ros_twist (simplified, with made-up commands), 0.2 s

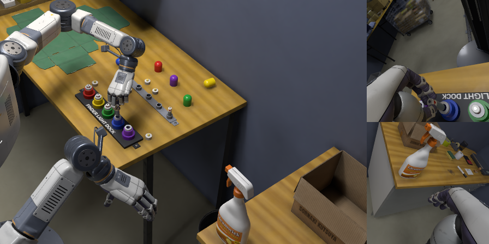R 565 -268 307, 0 0 -100, 100 0 0, 96, tips 15 -12 123, 21 106 124, 4 106 125, -13 107 122, -28 104 102. L 398 319 115, 1 0 -100, 27 96 0, 5, tips 15 -36 124, 24 -56 126, 6 -55 125, -11 -43 55, -22 -42 51. Base. Camera 747 -1085 1393, -5 73 -69, 99 12 5

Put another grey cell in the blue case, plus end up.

right_twist: {linear: {x: 0.000, y: 0.000, z: 0.000}, angular: {x: 0.00, y: 0.00, z: 0.00}}
right_gripper: {position: 0.096}
right_thumb: {thumb_x: 0.000, thumb_y: 0.000, thumb_z: 0.000}
right_index: {index_x: 0.000, index_y: 0.000, index_z: 0.000}
right_middle: {middle_x: 0.000, middle_y: 0.000, middle_z: 0.000}
right_ring: {ring_x: 0.000, ring_y: 0.000, ring_z: 0.000}
right_little: {little_x: 0.000, little_y: 0.000, little_z: 0.000}
left_twist: {linear: {x: 0.003, y: 0.005, z: -0.020}, angular: {x: -0.19, y: 0.10, z: 0.00}}
left_gripper: {position: 0.000}
left_thumb: {thumb_x: 0.000, thumb_y: 0.000, thumb_z: 0.000}
left_index: {index_x: 0.000, index_y: 0.000, index_z: 0.000}
left_middle: {middle_x: 0.000, middle_y: 0.000, middle_z: 0.000}
left_ring: {ring_x: 0.000, ring_y: 0.000, ring_z: 0.000}
left_little: {little_x: 0.000, little_y: 0.000, little_z: 0.000}
cmd_vel: {linear: {x: 0.000, y: 0.000}, angular: {z: 0.00}}
